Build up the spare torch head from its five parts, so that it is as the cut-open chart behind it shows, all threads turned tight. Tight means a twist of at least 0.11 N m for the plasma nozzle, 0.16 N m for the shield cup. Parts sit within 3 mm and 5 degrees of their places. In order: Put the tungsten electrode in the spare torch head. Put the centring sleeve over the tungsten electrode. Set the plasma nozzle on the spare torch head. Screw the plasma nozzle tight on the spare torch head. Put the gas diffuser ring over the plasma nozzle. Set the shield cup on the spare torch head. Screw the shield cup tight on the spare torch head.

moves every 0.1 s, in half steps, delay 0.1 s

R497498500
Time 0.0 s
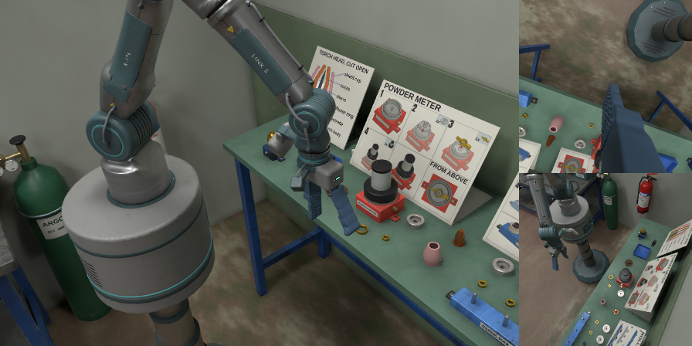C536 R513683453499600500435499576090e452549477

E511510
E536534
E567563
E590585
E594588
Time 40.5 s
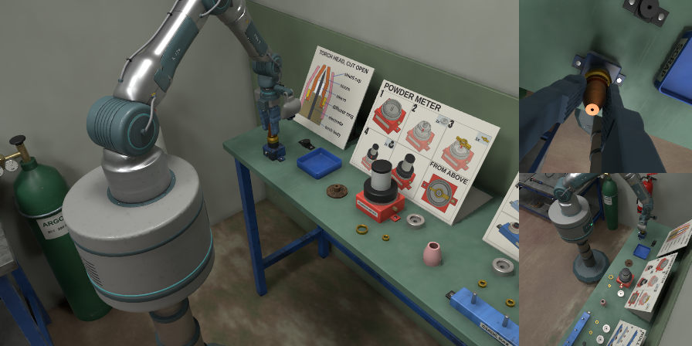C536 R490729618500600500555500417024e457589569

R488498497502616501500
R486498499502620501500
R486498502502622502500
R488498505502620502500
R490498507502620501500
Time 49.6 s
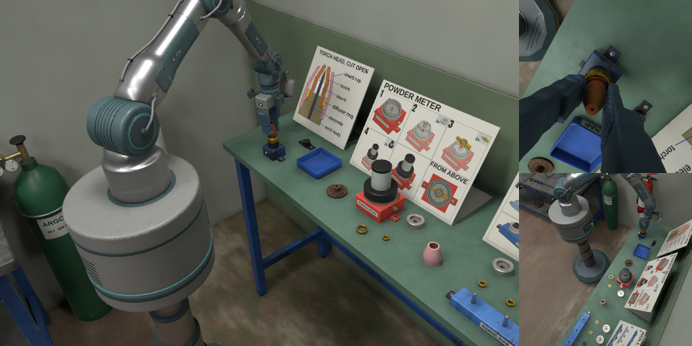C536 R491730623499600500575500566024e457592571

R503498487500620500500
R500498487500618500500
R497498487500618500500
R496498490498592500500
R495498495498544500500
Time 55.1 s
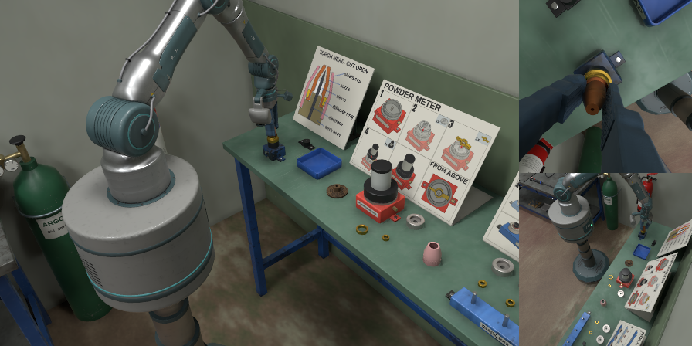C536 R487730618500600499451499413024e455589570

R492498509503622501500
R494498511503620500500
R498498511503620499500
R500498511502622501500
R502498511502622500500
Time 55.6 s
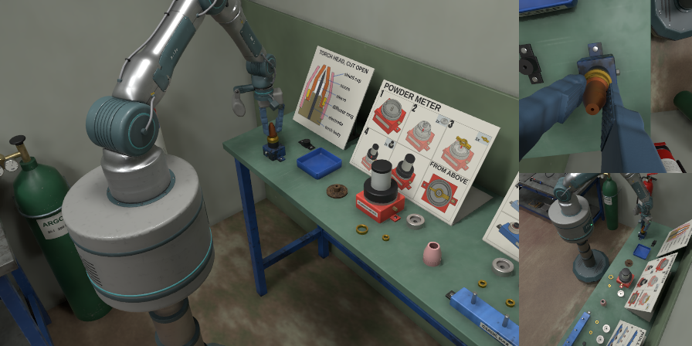C536 R486730621499600499400499507024e454590571

R505498510502620500500
R507498508502620499500
R508498507502620499500
R510498505501618499500
R512498501501618498500
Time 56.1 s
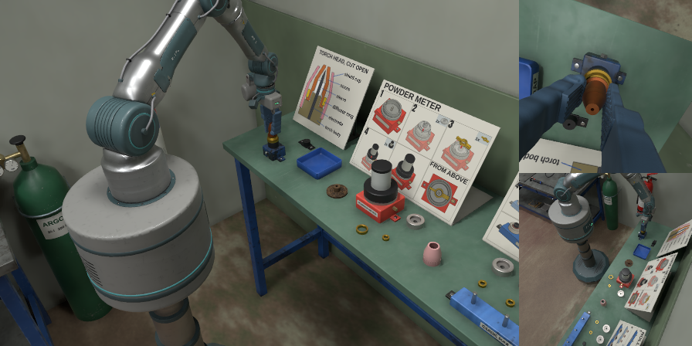C536 R488730623499600500464500593024e455592572

R511498498501618498500
R511498496500618500500
R510498493500618500500
R508498491500618500500
R506498490500618500500
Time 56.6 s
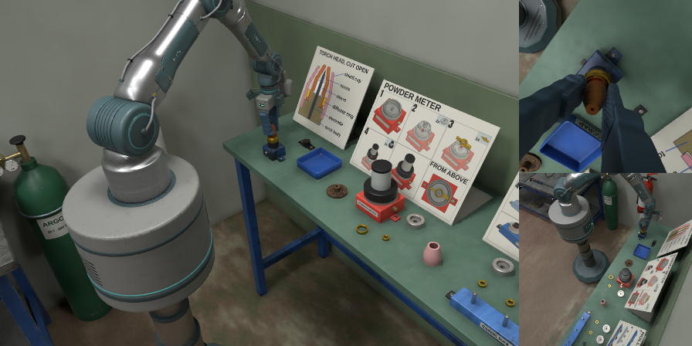C536 R491730623499600500568500574024e457592571

R505498487500620500500
R502498487499620502500
R499498487497618501500
R496498487498610502500
R495498492500568500500
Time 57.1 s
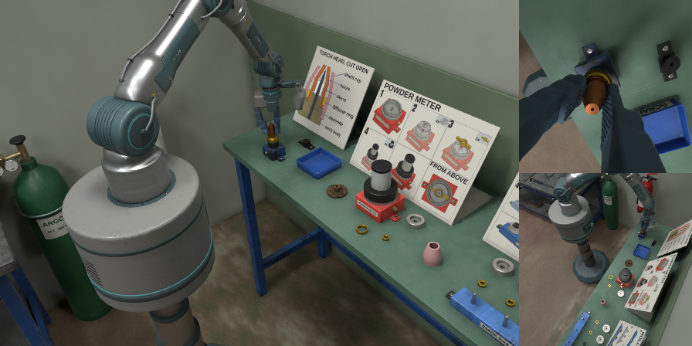C536 R492730620500600500596500473024e457591570

R497498497500524500500
hold
hold
R497498499501500502512
hold
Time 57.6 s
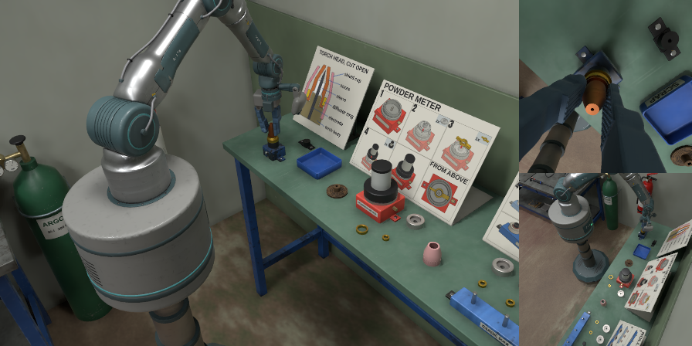C536 R492730619500600500593500462024e457591570

hold
R497498499500498500500
R498498501500496500500
R500496500500488500500
R503496501500472500500
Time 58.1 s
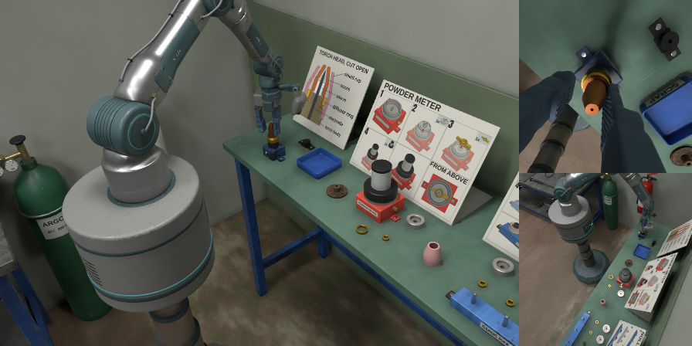C536 R492730620500600500594500466036e457591570

R504498505500436500500
R502498508500402500500
R499496510500386500500
R495496512502384500500
R491498510502386501500
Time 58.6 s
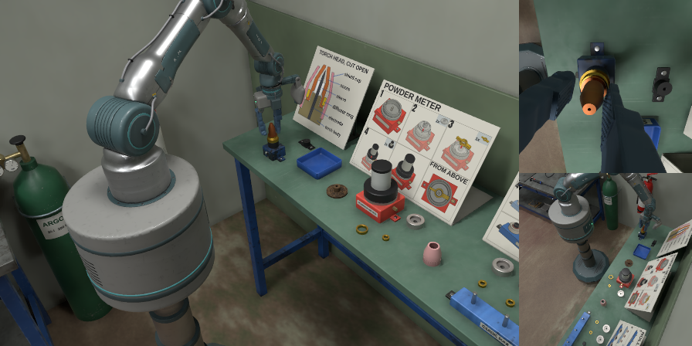C536 R492730623500600500587501549036e457592571

R489498508500386500500
R488496505501384499500
R488496504502384499500
R487496499500386500500
R485498495500386500500
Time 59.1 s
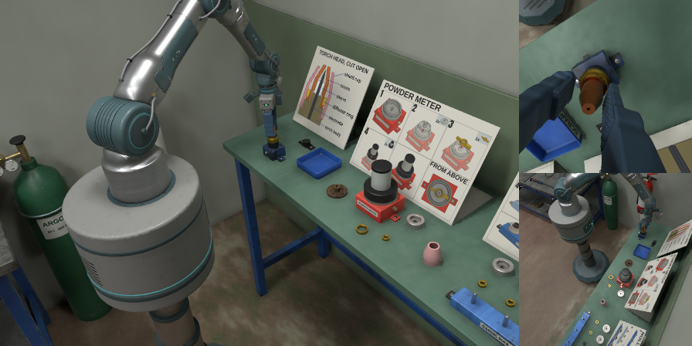C536 R489730624500600500497500600036e455592572

R484498494500386500500
R486496490500386500500
R488496488500384500500
R491498485500384500500
R495498484500386500500
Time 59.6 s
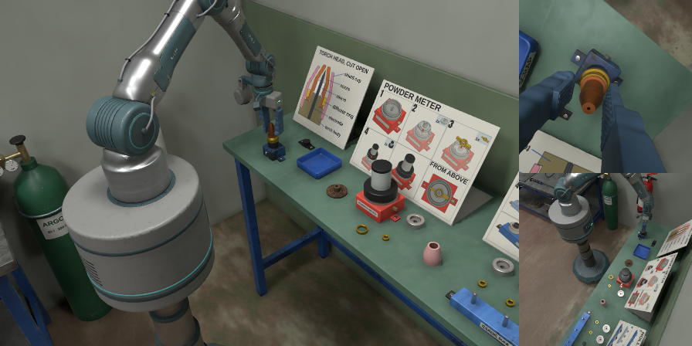C536 R485730622500600500410500543036e454590572

R498496483500386500500
R500496482500386500500
R502498484500384500500
R505498485498384500500
R509498484498386499500
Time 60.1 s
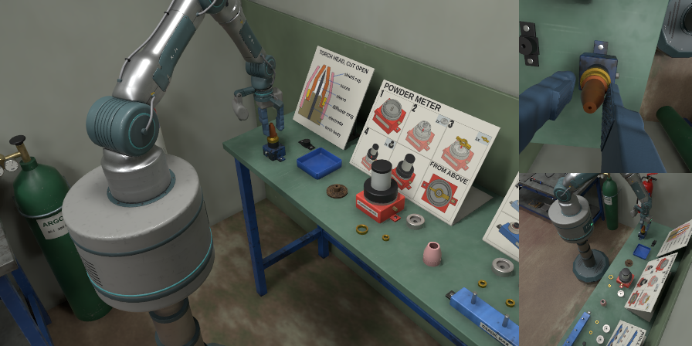C536 R486730619500600500420500441036e454589570

R512498487500386500500
R512498489500384500500
R514496492502384499500
R513496496501386498500
R514496501500386498500
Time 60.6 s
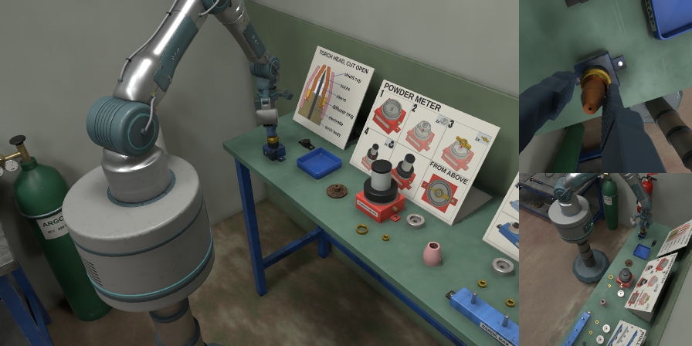C536 R489730617500600500515500401036e456589569

R512498504500392500500
R507498505500426500500
R501498503501464498464
R496496502501486498500
R497496500
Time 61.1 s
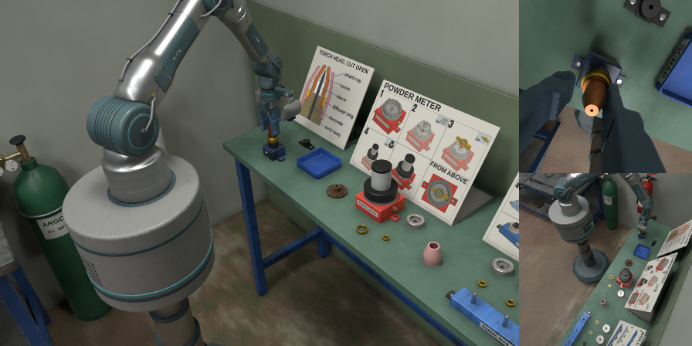C536 R491730618500600500567500426035e457590570

hold
hold
hold
R496496499500510500500
R493496496501552501500
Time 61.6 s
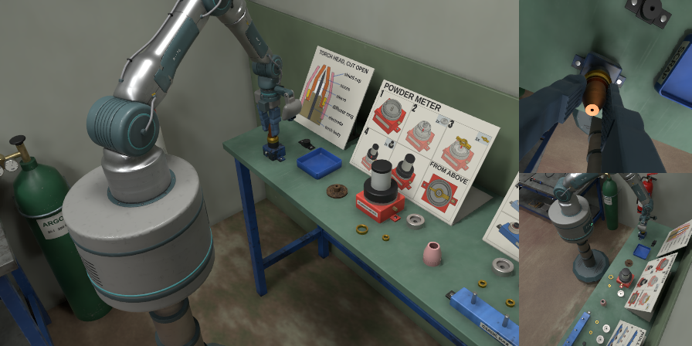C536 R491730618500600500566500425024e457590570

R488496495502596501500
R488496497500616500500
R486496499501618503500
R486496502502620502500
R488496505500620502500
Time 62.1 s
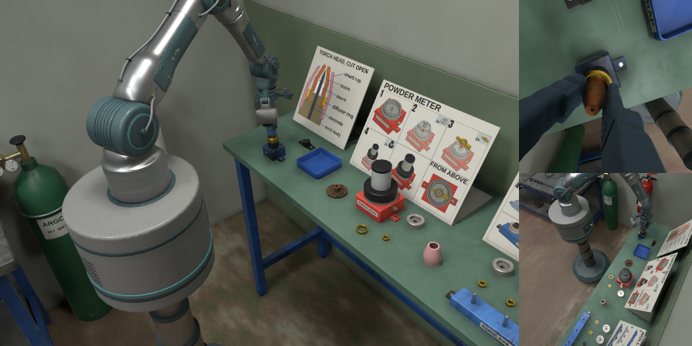C536 R488730618500600500471500404024e456589570

R490496507501620502500
R492496509503620501500
R494496511503620500500
R497496512502620501500
R499496513502618501500
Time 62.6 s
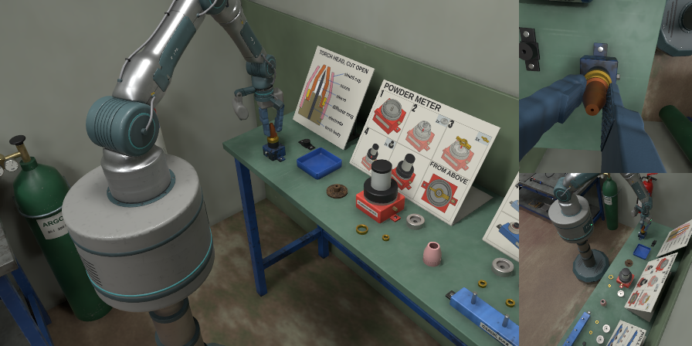C536 R486730620500600499401500485024e454590571

R502496510502618500500
R505496510502620500500
R507496508502620499500
R508496507502620499500
R510496505501618499500
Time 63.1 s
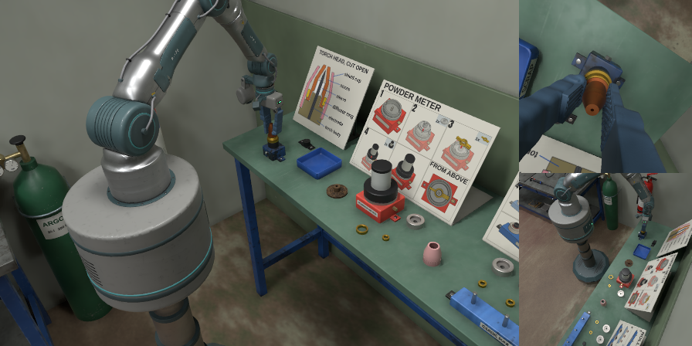C536 R487731623499600499444500583024e455591572

R512496501501618498500
R511496498501618498500
R511496496500618498500
R510496493500618500500
R510496491500618500500
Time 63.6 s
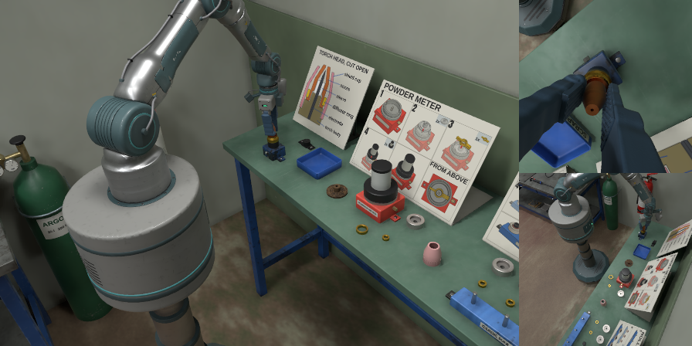C536 R490731623499600500550501587024e456592571

R507496489500620500500
R505496487500620500500
R502498487500618500500
R499498487500618500500
R496496487498610500500
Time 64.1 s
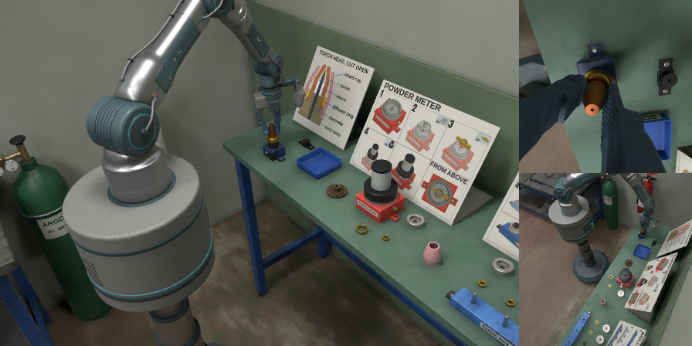C536 R492731620500600501600500493024e457591570

R495498492498568502500
R497496497501524502500
R497496499500504500500
hold
hold
R497496499500500500512
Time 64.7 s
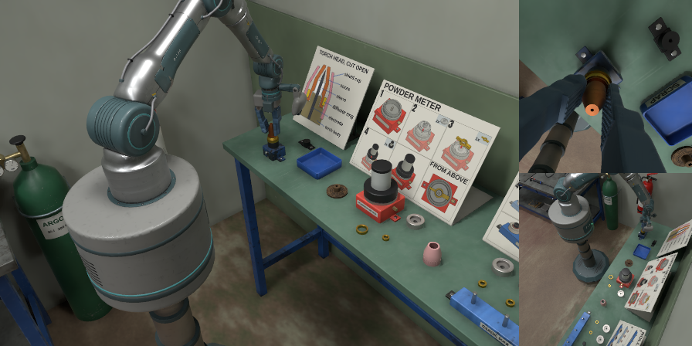C536 R492731620500600500593500463024e457591570

hold
hold
hold
R497498499500496500500
R500496500500486500500
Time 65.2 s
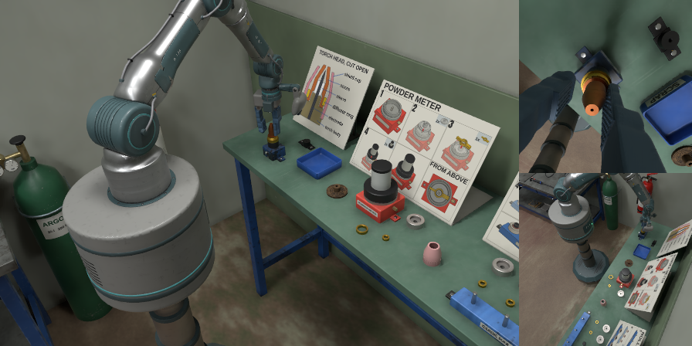C536 R492731620500600500593500463036e457591570

R504496500500470500500
R504498505500438500500
R502500508500406500500
R497498510500390500500
R493496512502388500500
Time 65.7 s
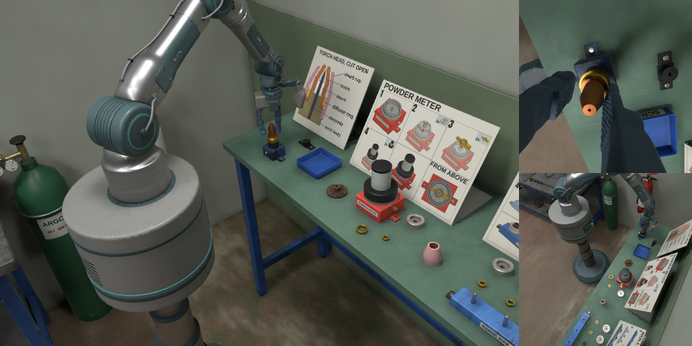C536 R492731622500600499596500527036e457592571

R491496510502388501500
R492496507500388500500
R491498505500390500500
R487498503502390499500
R485496501502388499500
